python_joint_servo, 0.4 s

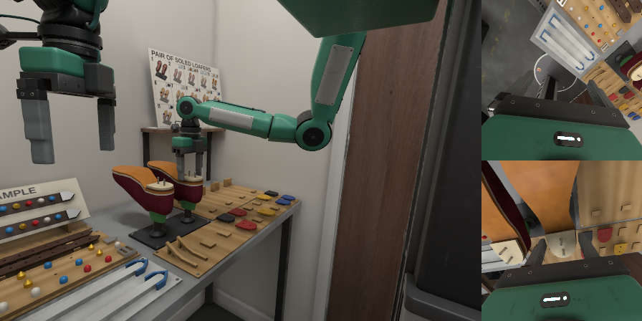R joints 14 15 -27 95 20 -100 27, 509 -184 167, 0 0 -100, 1 -100 0, 65. L joints 47 52 -81 135 -127 89 -69, 340 193 301, 0 0 -100, 50 -86 0, 110. Torso joints 924. Base. Camera -37 343 353, 55 -82 -18, -83 -56 5
right.servo_j([0.238, 0.270, -0.464, 1.663, 0.352, -1.751, 0.471])
right.gripper.move(0.065)
left.servo_j([0.819, 0.916, -1.422, 2.352, -2.209, 1.559, -1.210])
left.gripper.move(0.110)
torso.move(0.924)
base.move(0.000, 0.000, 0.000)

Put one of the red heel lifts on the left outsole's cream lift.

right.servo_j([0.214, 0.307, -0.427, 1.836, 0.388, -1.887, 0.497])
left.servo_j([0.819, 0.915, -1.422, 2.353, -2.210, 1.560, -1.209])
